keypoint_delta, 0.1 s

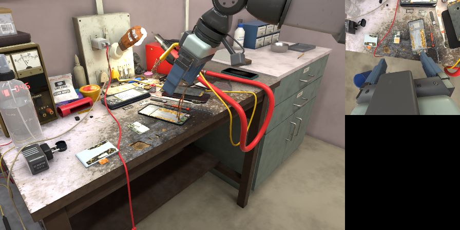R 17 211 554, -45 88 17, 49 8 87, 94. Camera 357, 0 48 88, 100 1 0

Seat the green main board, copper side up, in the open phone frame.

R486504504508504502507503491
